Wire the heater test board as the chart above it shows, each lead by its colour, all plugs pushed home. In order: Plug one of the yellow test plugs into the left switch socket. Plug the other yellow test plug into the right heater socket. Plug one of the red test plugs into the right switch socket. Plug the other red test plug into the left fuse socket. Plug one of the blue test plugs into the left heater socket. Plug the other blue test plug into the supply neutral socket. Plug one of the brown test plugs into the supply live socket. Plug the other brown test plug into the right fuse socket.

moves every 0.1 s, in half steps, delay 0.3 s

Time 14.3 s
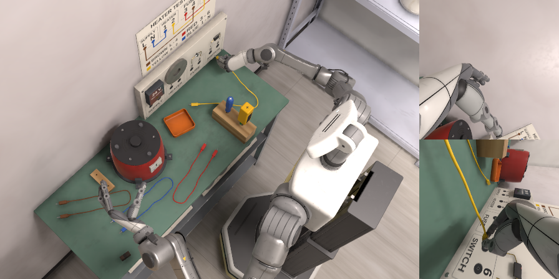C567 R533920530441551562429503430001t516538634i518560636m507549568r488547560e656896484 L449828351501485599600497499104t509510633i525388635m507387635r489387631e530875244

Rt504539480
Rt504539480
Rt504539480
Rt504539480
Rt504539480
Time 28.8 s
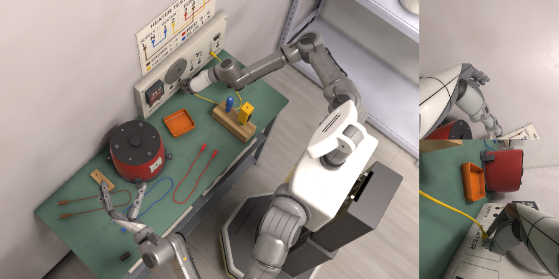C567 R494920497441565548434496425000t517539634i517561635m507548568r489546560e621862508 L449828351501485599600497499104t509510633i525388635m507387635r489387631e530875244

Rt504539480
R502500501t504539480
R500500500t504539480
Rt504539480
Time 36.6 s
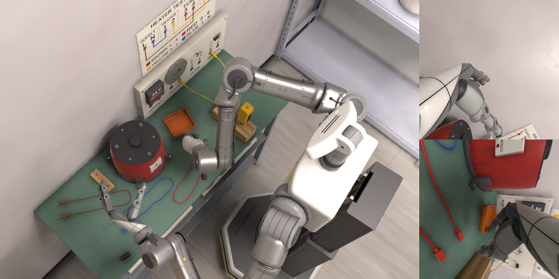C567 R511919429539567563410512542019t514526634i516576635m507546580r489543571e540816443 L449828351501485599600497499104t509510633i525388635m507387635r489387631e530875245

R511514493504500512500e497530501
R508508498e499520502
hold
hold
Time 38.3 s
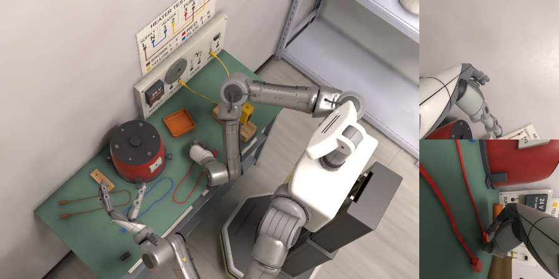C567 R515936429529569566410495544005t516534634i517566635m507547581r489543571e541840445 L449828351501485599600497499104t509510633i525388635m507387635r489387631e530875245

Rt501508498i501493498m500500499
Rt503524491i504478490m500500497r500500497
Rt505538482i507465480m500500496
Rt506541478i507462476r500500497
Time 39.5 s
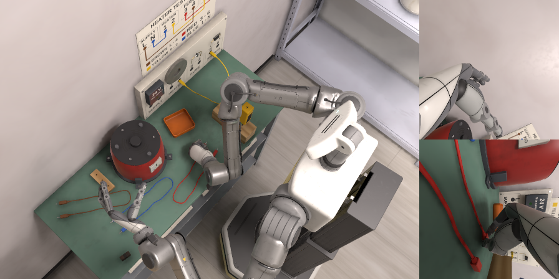C567 R515934429529569566410495544000t517539634i518561635m507547573r489544564e541837446 L449828351501485599600497499104t509510633i525388635m507387635r489387631e530875245

R479394492498492499500t504533485i506468483m500501497r500501498e504418509
R476394490498490499500t505537482i508464480r500502499e506418509
R476394490498488499500t506541478i508461476m500501499e511418509
R476394490498486499500t505538481i507464479m500501499e515416509
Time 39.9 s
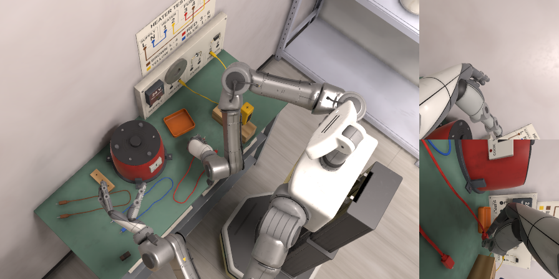C567 R511915427526570567408496540000t516538634i518560635m507547569r489545561e542820450 L449828351501485599600497499104t509510633i525388635m507387635r489387631e530876244

R477396491498484496500t504531486i506470484e521416508
R476392490498484496500t505535483i507466481e524396491
R476394490497482498500t506539480i508463478e530398493
R477394488497482498500t505538481e535416505
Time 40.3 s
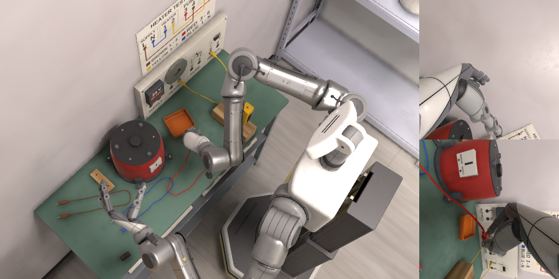C567 R505892425520571568405497530000t517538634i518560635m507549568r489547560e545801452 L449828351501485599600497499104t509510633i525388635m507387635r489387631e530875244

R477394491497480498500t504531486i506470484e537432513
R476394493497480498500t505535483i507466481e539438517
R477394491497480498500t505539480i508463478e538450519
R477394491498478496500t506541478i509461476e535464524
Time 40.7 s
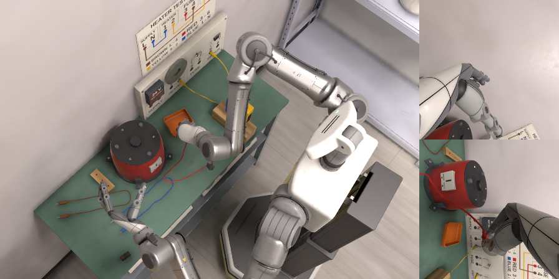C567 R498866422511572568401500515000t517538634i517560635m507549567r489547560e553781453 L449828351501485599600497499104t509510633i525388635m507387635r489387631e530875245

R477396491498478496500t505540478i508461476
R476394493497478498500t506540479
R476394493497478498500t506540479
R479394499498478496500t505540479e536464510
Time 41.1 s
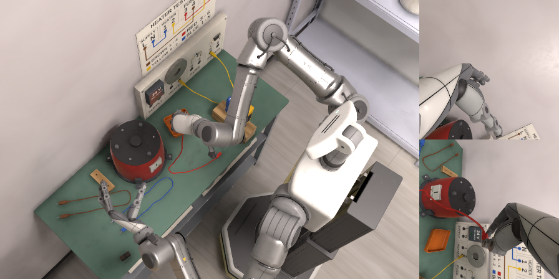C567 R493846420503573568400503500000t517538634i517560635m507549567r489547560e561771458 L449828351501485599600497499104t509510633i525388635m507387635r489387631e530875244

R483396513498478496500t505540479e540466515
R495416539497478498500t505540479
R513452574498480499500t505540479
R526486598499480497500t505540479
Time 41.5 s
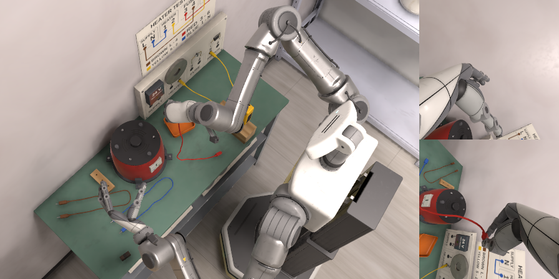C567 R487823420493575566402506483000t517538634i518561635m507549567r489547560e570763461 L449828351501485599600497499104t509510633i525388635m507387635r489387631e530875244

R533510607498480496500t505540479
R535522604498480496500t505536482i507464479e571534586
R538528599499482497500t504530487i506470485e574536578
R539534592499482497500t503522492i504477490m500500499r499501499e575542572
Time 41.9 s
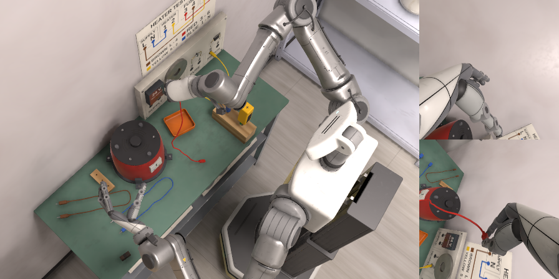C567 R489815436485575564406508468000t517538634i518561635m507549567r489547560e584766479 L449828351501485599600497499104t509510633i525388635m507387635r489387631e530875245

R542542592499482497500t502519493i503481492e577546566
R544552588499484497500t502519493e575548558
R547560580501484498500t502520493r500499500e572550551
R547566572501484498500t502520493m500500501e569552545
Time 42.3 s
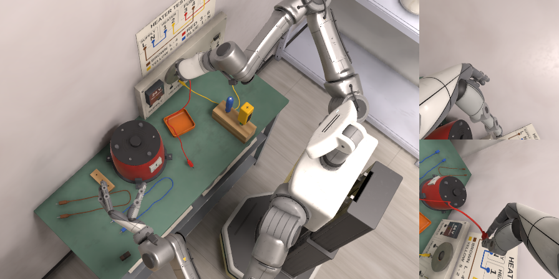C567 R496822457477576560412509454001t516538634i517561635m507549567r489547560e601775495 L449828351501485599600497499104t509510633i525388635m507387635r489387631e530875244

R549574565501486498500t502520493e567552539
R550578559500488500500t502520493r500500501e567550532
R550578557500488500500t502520493e566550527
R550580557501488498500t502520493
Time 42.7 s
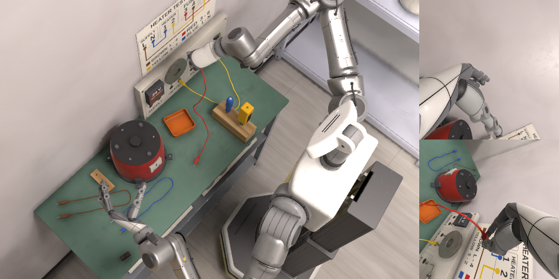C567 R505836474471576558418511444001t516537634i517561635m507549567r489547559e617786506 L449828351501485599600497499104t509510633i525388635m507387635r489387631e530875244

R551580555503488499500t502520493
R551580555502490501500t502520493
R550580557502490501500t502520493
R550582557502490501500t502520493
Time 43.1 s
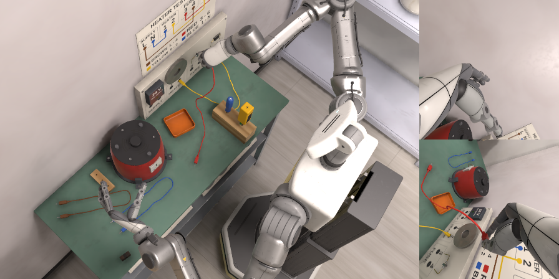C567 R516853486466576556424512437001t516537634i517561635m507549567r489547560e632797511 L449828351501485599600497499104t509510633i525388635m507387635r489387631e530875244

R549582554502492501500t502520493
R549580554503492502500t502520493
R551580555503494502500t502520493
R551580555502494504500t502520493
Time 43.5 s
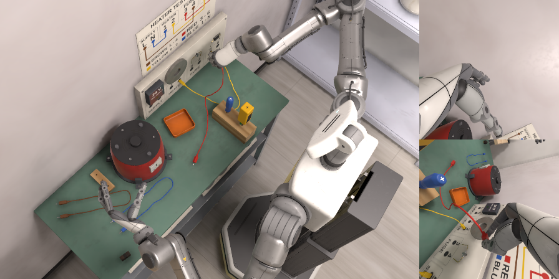C567 R526871499461574554429512431001t516537634i517561635m507549567r489547560e645806512 L449828351501485599600497499104t509510633i525388635m507387635r489387631e530875244

R548580555502494504500t502520493
R546580554t502520493
R548582555503496502500t502520493
R545580556t502520493
